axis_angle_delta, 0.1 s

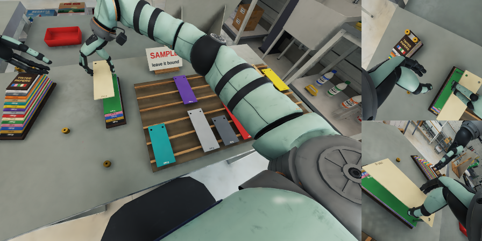R 619 30 97, -5 0 -100, 10 100 0, 53, tips 15 6 105, 18 71 106, 3 72 106. L 621 161 148, -18 -70 -69, -33 -62 72, 30, tips 13 -18 104, 20 -60 106, 5 -61 105. Base. Head -26 49. Camera 172 -33 426, 42 -29 -86, -42 -90 9

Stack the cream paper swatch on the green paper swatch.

right position: -0.1 0.0 -0.1; rotation: -0.55 -0.83 0.01 0.2; gripper: 3.8; thumb: 0.0 1.7 -0.1; index: 0.0 -0.8 0.0; middle: 0.0 -0.6 0.0
left position: 0.0 0.0 0.0; rotation: 1.00 -0.04 0.06 0.1; gripper: 3.0; thumb: 0.0 0.1 0.0; index: 0.0 0.0 0.0; middle: 0.0 0.0 0.0
base: 0.0 0.0 0.0
